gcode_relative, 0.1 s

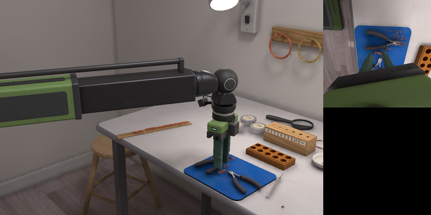R 780 -332 45, 0 0 -100, 97 26 0, 33. Camera -17 -1006 616, 60 72 -36, 76 -65 -2

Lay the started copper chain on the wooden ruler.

G91 G1 X-0.1 Y-0.1 Z-9.2
